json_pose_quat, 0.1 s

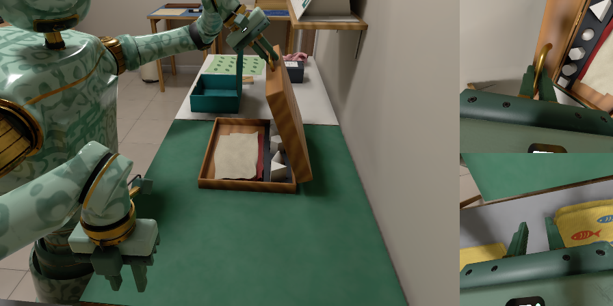R 377 -365 910, 0 -2 -100, 100 3 0, 30. L 598 200 1096, 68 0 -73, -73 1 -68, 9. Base. Camera 571 -647 1360, -9 82 -56, 100 10 -1
{"right": {"position": [0.377, -0.365, 0.910], "rotation": [0.006, 0.695, 0.719, -0.006], "gripper": 0.030}, "left": {"position": [0.598, 0.200, 1.096], "rotation": [0.262, -0.656, 0.659, -0.259], "gripper": 0.009}, "base": [0.000, 0.000, 0.000]}

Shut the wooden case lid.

{"right": {"position": [0.376, -0.365, 0.910]}, "left": {"position": [0.534, 0.201, 1.069], "rotation": [0.207, -0.675, 0.677, -0.209], "gripper": 0.007}}
